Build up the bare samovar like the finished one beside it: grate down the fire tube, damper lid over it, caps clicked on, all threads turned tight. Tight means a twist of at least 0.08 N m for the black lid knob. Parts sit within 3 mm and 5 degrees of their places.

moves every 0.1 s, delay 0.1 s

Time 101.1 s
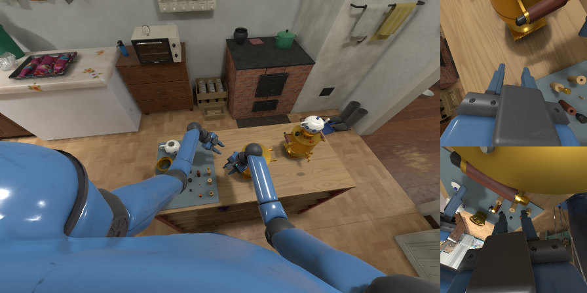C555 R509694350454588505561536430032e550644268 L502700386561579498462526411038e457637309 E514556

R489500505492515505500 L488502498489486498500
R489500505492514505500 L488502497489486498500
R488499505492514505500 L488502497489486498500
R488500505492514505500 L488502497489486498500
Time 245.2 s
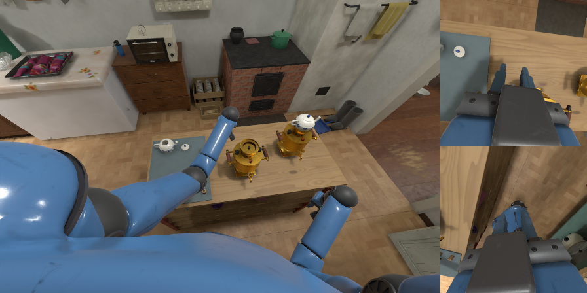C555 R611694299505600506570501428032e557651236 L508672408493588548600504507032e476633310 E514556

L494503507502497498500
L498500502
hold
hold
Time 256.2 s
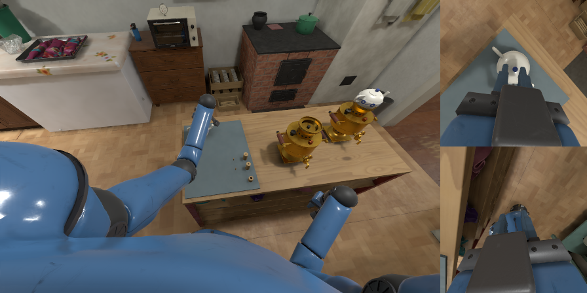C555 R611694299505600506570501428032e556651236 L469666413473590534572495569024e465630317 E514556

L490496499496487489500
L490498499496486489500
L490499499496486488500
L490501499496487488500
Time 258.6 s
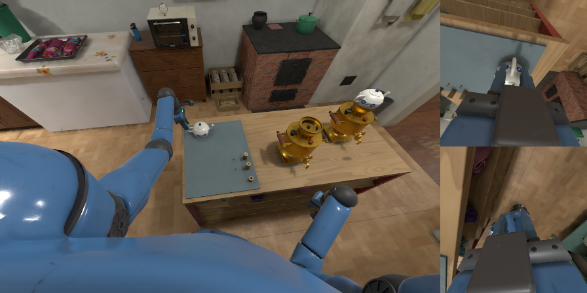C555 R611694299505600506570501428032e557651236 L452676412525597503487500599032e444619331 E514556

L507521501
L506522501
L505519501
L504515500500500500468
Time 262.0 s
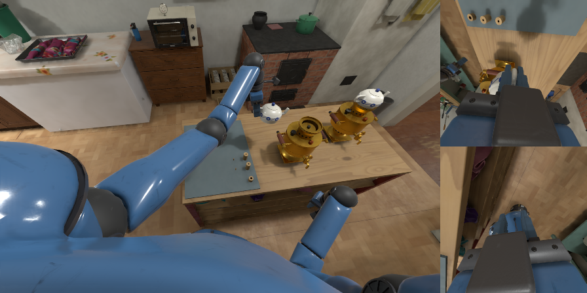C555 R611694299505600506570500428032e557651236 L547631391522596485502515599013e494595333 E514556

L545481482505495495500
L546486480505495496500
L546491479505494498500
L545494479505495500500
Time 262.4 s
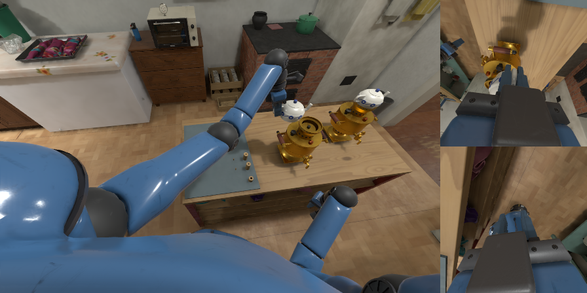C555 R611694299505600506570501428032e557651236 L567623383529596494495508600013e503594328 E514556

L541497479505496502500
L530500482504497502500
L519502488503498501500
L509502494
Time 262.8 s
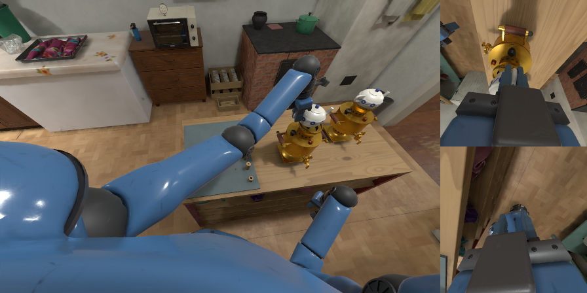C555 R611694299505600506570501428032e556651236 L584622374527596502488501599013e513590321 E514556

hold
L500499500
hold
hold
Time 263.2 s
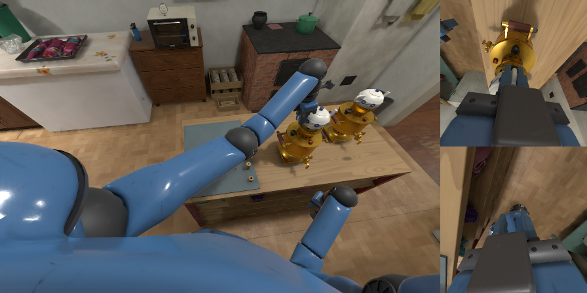C555 R611694299505600506570501428032e557651236 L587622372526596504487500599013e515590319 E514556

hold
hold
hold
L500501500500500501500
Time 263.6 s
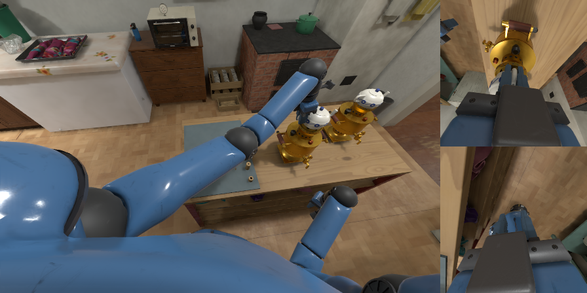C555 R611694299505600506570501428032e556651236 L587622372526596504487500599013e515589319 E514556

L500503501499500503500
L500506501
L500508500
L499510499
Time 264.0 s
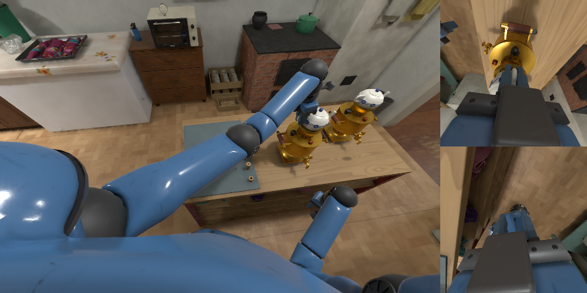C555 R611694299505600506570501428032e556651236 L587625373524597503487500599013e515587320 E514556

L499508500
L500504500
L500501500
L500501500500500501500
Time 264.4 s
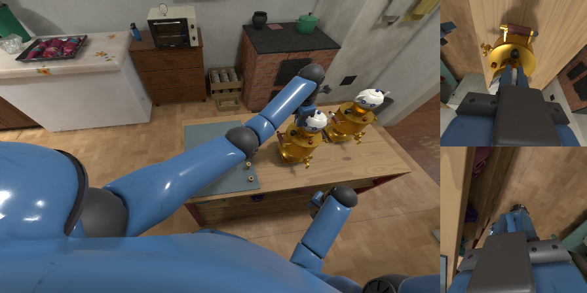C555 R611694299505600506570501428032e557651236 L587627373524597503487500599013e515589319 E514556

hold
hold
L500501499500500501513
hold
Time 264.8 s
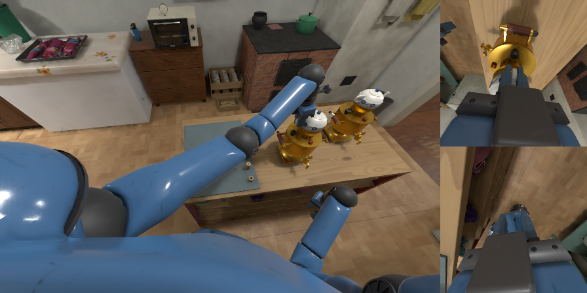C555 R611694299505600506570501428032e557651236 L587627373524597503488500599013e515589319 E514556

hold
hold
L500500500
hold
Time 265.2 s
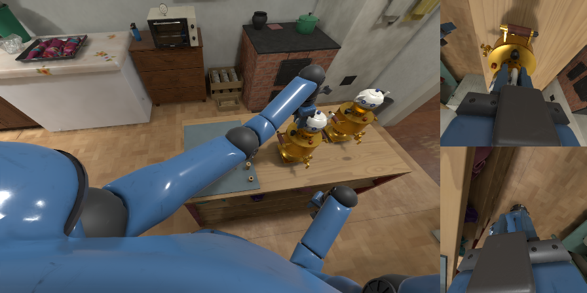C555 R611694299505600506570501428032e557651236 L587628373524597503488500599026e515589319 E514556

L499497500
L497489500
L495480499
L493472499
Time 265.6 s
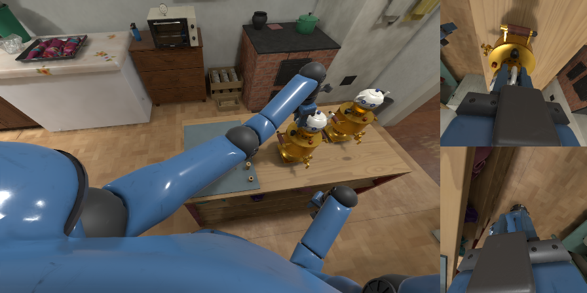C555 R611694299505600506570501428032e557651236 L586625373523597503488500599026e515588319 E514556

L489470501
L477479511498501501500
L464491521496501502500
L457501527497495501500
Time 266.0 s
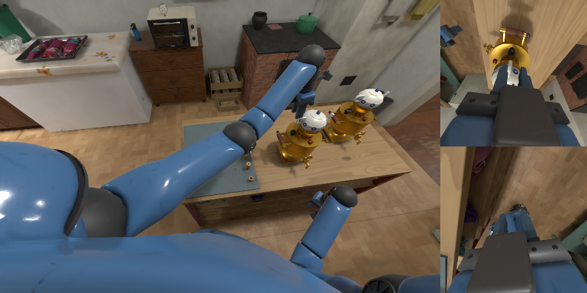C555 R611694299505600506570501428032e556651236 L578614376522597501488502599026e513587322 E514556

L456508528499490500500
L456514527502488500500
L460517523503488501500
L470515517503491500500
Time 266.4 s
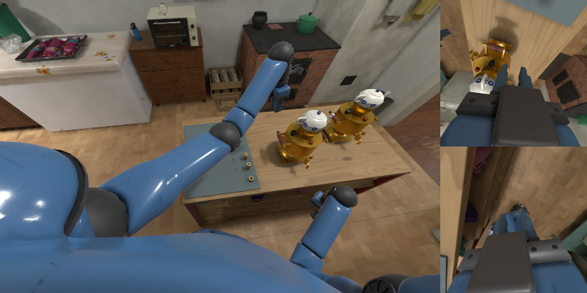C555 R611694299505600506570501428032e557651236 L560619388522597504474501597026e504594327 E514556

L480509512502495499500
L489505506501498500500
hold
hold
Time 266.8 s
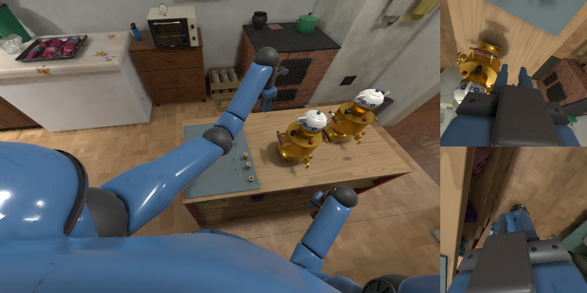C555 R611694299505600506570501428032e557651236 L552622392522597508467499595026e498600329 E514556

hold
hold
hold
hold
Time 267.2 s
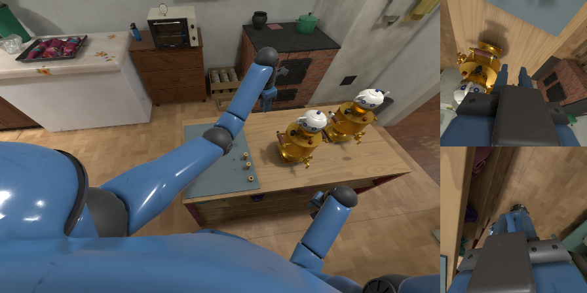C555 R611694299505600506570501428032e557651236 L552622392522597508467499595026e498600329 E514556

hold
hold
hold
hold
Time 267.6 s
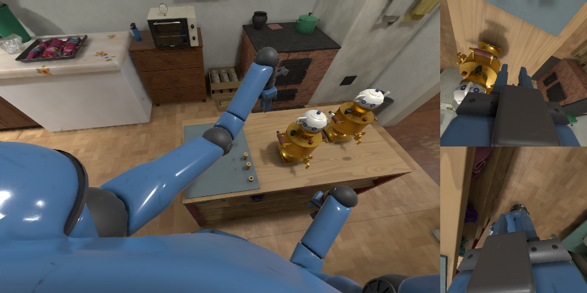C555 R611694299505600506570501428032e557651236 L552622392522597508467499595026e498600328 E514556

done
